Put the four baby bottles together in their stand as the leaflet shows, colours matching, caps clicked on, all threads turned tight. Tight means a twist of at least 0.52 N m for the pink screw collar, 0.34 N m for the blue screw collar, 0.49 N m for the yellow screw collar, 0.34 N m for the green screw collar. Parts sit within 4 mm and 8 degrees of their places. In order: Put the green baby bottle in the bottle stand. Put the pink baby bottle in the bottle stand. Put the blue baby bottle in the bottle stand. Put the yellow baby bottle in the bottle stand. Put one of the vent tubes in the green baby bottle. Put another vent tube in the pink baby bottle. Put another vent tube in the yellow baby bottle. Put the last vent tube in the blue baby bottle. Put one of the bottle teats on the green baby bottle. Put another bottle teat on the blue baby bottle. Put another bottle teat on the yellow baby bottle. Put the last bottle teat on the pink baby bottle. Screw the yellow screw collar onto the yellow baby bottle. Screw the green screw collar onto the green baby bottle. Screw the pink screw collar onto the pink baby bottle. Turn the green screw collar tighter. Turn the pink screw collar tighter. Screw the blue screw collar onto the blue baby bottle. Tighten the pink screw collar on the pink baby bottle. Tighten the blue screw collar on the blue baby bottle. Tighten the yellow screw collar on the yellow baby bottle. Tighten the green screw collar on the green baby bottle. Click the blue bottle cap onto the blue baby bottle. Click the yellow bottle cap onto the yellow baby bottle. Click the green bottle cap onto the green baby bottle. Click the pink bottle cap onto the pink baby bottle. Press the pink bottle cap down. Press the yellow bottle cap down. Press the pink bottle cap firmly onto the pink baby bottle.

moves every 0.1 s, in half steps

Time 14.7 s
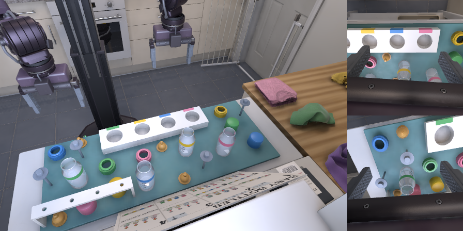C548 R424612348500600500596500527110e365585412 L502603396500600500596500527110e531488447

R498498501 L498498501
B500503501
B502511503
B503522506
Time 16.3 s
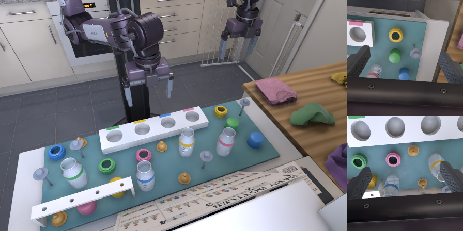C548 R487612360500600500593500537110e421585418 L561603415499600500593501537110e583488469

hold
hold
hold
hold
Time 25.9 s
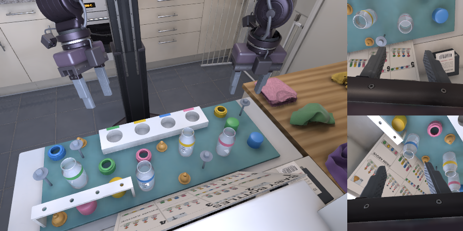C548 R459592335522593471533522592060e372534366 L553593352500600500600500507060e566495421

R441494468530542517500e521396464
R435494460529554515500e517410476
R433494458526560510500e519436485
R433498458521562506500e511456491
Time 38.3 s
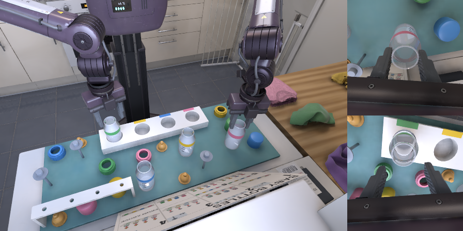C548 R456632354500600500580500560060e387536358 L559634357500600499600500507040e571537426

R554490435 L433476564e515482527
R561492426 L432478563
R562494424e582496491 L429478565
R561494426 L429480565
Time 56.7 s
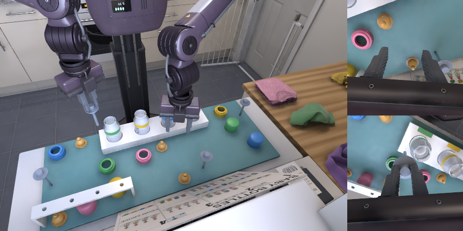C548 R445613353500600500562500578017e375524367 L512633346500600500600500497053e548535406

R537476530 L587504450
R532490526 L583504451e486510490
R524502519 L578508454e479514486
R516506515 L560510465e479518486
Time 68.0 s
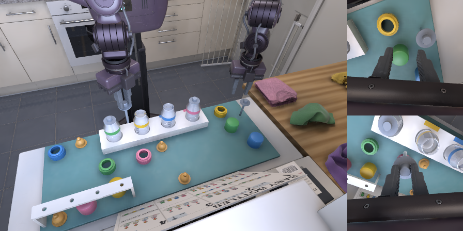C548 R470613357500600500562501578018e400520361 L570633397500600500600500497038e586537465

R539482559 L547514512
R524494547 L531514507
R509504526 L517516505
R502510513 L508514502
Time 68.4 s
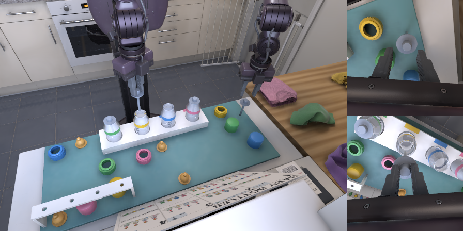C548 R477611367500600500562500578018e406519361 L579637399500600500600500497038e586540467

R500510508 L503510503
R499508504 L501506502
hold
hold
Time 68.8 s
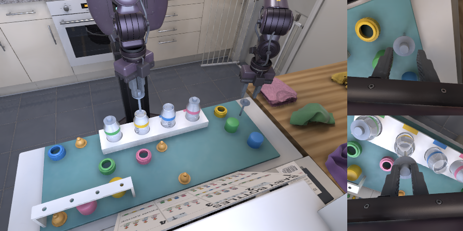C548 R477613368500600500562500578018e407520360 L580639399500600500600500497038e587541467

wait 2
L498498501
R496498501 L496498501
R494498500
L496496501
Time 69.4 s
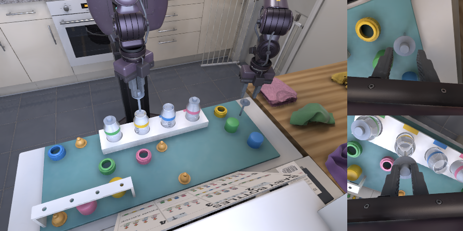C548 R477613368500600500562500578018e406520361 L579639399500600500600500497038e587541467

hold
hold
hold
R498510501 L498506501
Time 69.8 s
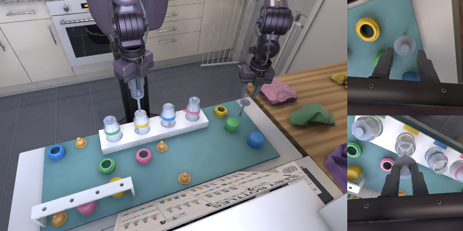C548 R477613368500600500562500578018e406520360 L579639399500600500600500497038e587540467

R498522501 L496516501
R498536501 L498524501e502518492
R498548501 L498528501e502522492
R499558502 L497522503e502516494
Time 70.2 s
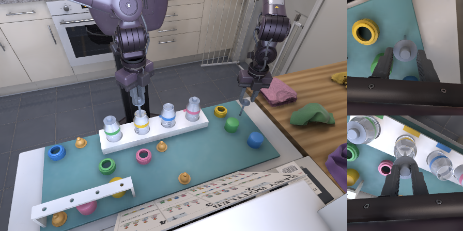C548 R477622368500600500562500578018e408524359 L579645399500600500600500497038e587544466

R498562501 L498510501
R498556501 L498504501
R498544501
R498528501e511512497
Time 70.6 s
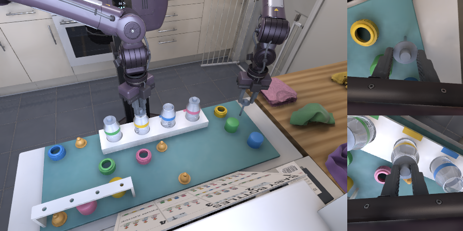C548 R477634368500600500562500578018e411531357 L579646399500600500600500497038e587545466

R498516501
R498506501
hold
hold
R498500501500500500527 L498498501500500500462
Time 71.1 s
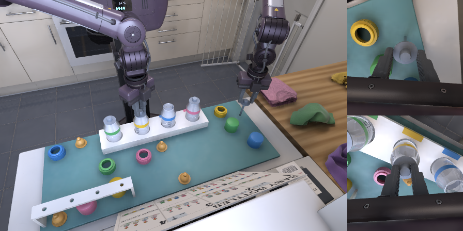C548 R477635368500600500562500578018e412531356 L579646399500600500600500497038e587545466

hold
hold
hold
hold
hold
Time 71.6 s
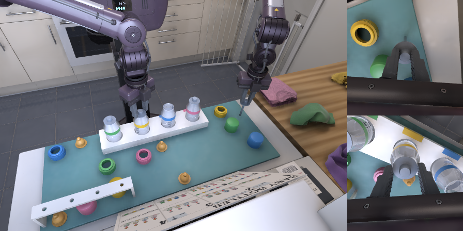C548 R477635368500600500562500578045e412531356 L579646399500600500600500497018e587545466

hold
hold
R498496501 L498494499
R496486501 L495484496
R494474500 L490470493
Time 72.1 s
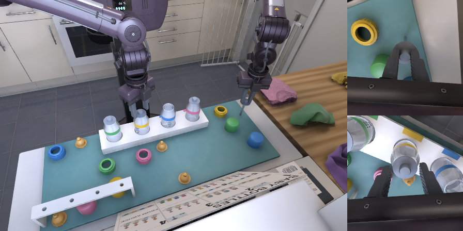C548 R477634368500600500562500578045e412531357 L579644399500600500600500497018e587544466

R490466499 L477458485
R484464497 L464450475
R472470496 L444448463
R460480493 L429448452
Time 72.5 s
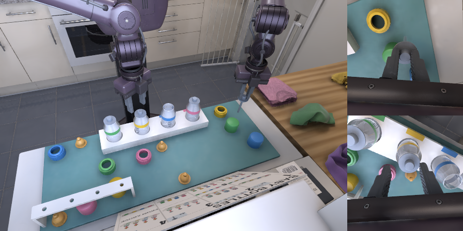C548 R473627367500600500562500578045e406527358 L572634393500600500600500498018e586541461

R439488486e444490507 L415454450e481470430
R422496483e428494512 L409460455e480468427
R414498481e418500516 L403462461e471460429
R411500482e415506519 L401464467e466462432
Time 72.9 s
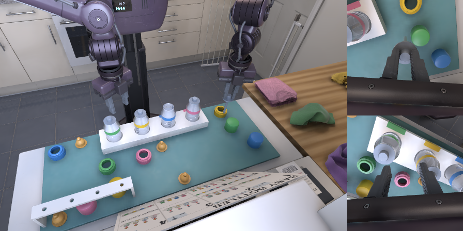C548 R458626363500600500562500578045e390526360 L552625382500600500600500497018e581534446

R413506483e419512522 L400464473e463468435
R418512482e426516524 L398466479e456460437
R426524483e437522523 L399466483e451462440
R433538487e449526518 L398464487e452472444
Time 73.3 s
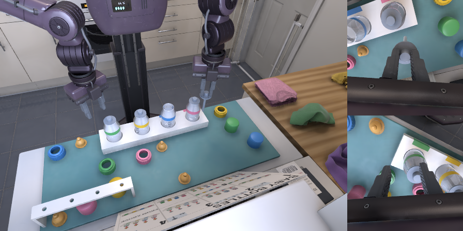C548 R440629359500600500562500578045e373530366 L530618377500600500600500498018e572525433

R439550486e453542518 L397466495e447468447
R439556486e453554518 L400468500e443462454
R439560488e455560520 L410474507e450474463
R445560490e460554522 L426482512e461488470
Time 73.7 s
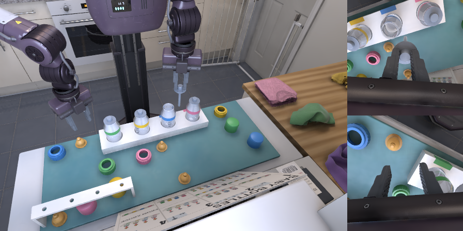C548 R427641356500600500562500578045e362541370 L508611376501600500600499498018e561518423

R460552493e477546514 L455496512
R478542496 L481508507
R492528500 L493512504
R498516501 L497510503
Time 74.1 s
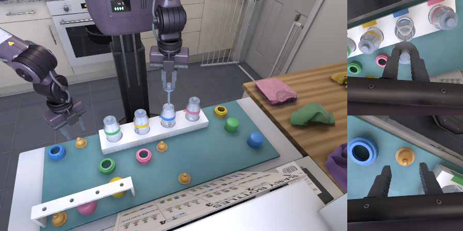C548 R420651354500600500562500578045e358547373 L501612377500600500600500498018e557518420

R498508501 L497504503
hold
hold
hold
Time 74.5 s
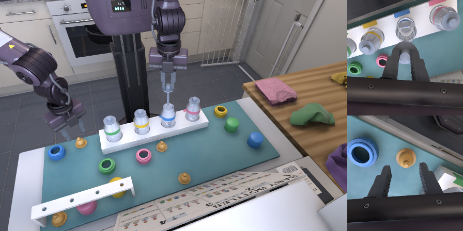C548 R420653354500600500562500578045e358548373 L500613377500600500600500498018e557519419

L503500503
hold
R503498503 L503500503
R507496504 L505500504
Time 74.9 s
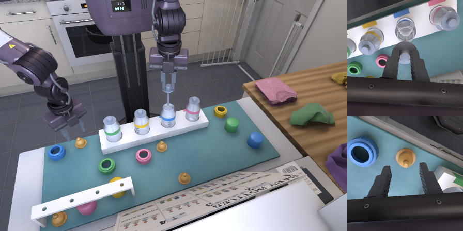C548 R420653354500600500562500578045e358548373 L501613377500600500600500497018e557519419

L505500506
R503498503
hold
hold
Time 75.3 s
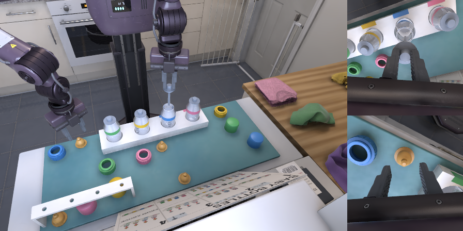C548 R421652354500600500562500578045e358548372 L501613378500600500600500497018e558519420

R499506502 L501508502
R498518501 L501520502
R499530502 L501536502
R499538502e509524490 L501548502e500516487
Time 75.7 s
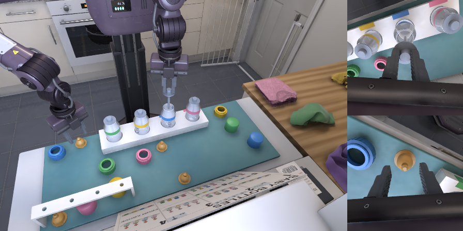C548 R421658354500600500562500578045e359549371 L501619378500600500600500497018e558521418

R502540501e508530494 L501558502e494530479
R501536502e508524494 L501562502e496538478
R501524502 L501556504e497532482
R501512502 L501544504
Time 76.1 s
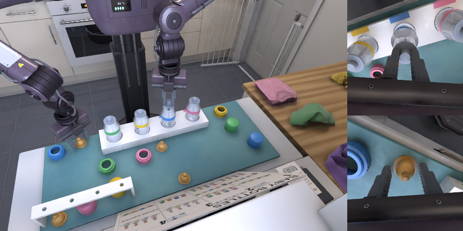C548 R421665354500600500562500578045e361554370 L501632378500600500600500497018e557528414

R501504502 L501528504
L501516502
hold
hold
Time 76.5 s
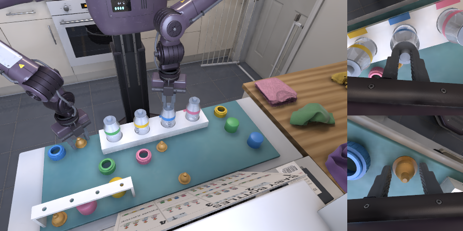C548 R421665354500600500562500578045e361554370 L501635378500600500600500497018e556530413

L501500502
hold
hold
hold
R501498502500500500497 L501500502500500500527
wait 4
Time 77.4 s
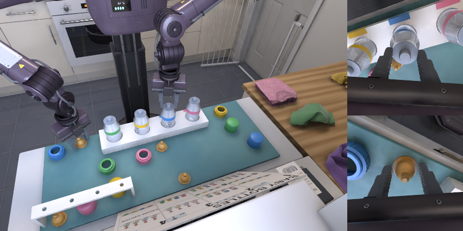C548 R421665354500600500562500578042e361554370 L501635378500600500600500497045e556531413

R499498502500500500497
hold
R501498502500500500497
R501498502
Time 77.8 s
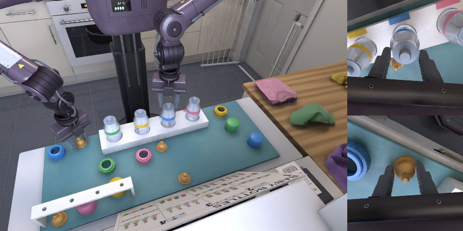C548 R421665354500600500562500578036e361554370 L501635378500600500600500497045e556530413

R501498502500500500497
hold
R499498502498500499497
hold
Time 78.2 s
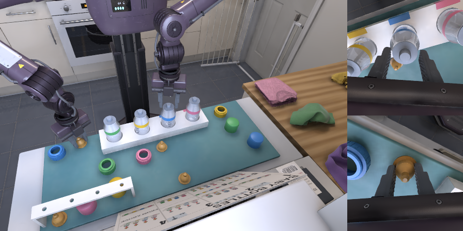C548 R421665354500600500562500578030e360554370 L501635378500600500600500497045e556530413

R501498504499500502497
hold
R501500502500500500500
R501490502500500500497 L501494502
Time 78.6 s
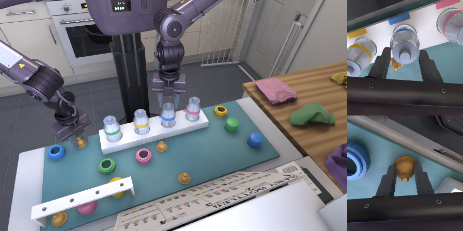C548 R421665354500600500562500578028e361554370 L501635378500600500600500497045e556530413

R501476502 L500484500
R508456502 L499476496
R515440504500500500497 L498476491
R531426507 L497482482500498500500
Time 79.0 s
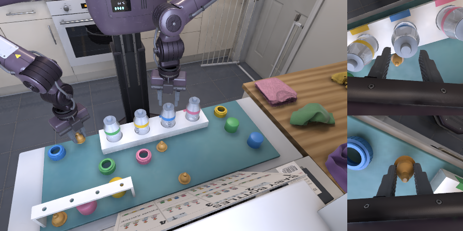C548 R422656354500600500562500578026e359552371 L501631376500600500600500497045e556529413

R546414507 L495488476500496500500
R554410507e532462476 L494500469500492500500
R555410510500500500497e538450476 L495512461500486500500
R559414511e549438475 L492528456500480500500
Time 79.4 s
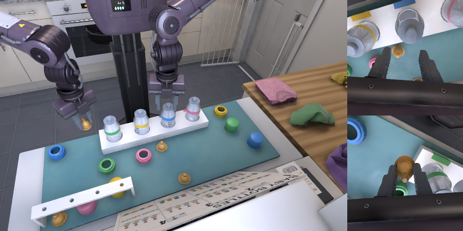C548 R433637356500600500562500578025e365544368 L500631368500600500600500504045e552530410

R561426512e559432476 L490542455498476499500
R564446510e565436477 L491554458498474499500
R562472510e569458478 L493562458499472502500
R552494509e556482481 L494560463498474501500e475560478
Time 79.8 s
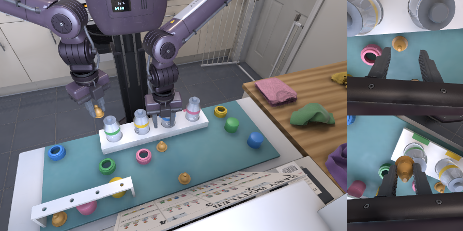C548 R447625358500600500562500578024e378531363 L498643358500600501597500524045e545539404

R533508508 L495550474498478499500e480558484
R519514506 L494536484498484499500
R511514505 L496522491498490499500
R507508504 L499512498
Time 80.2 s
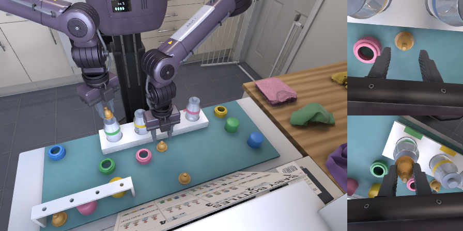C548 R452628358500600500562500578024e383531361 L496652353500600500593500536045e542548401

R503502503 L501504502500498500500
hold
hold
hold
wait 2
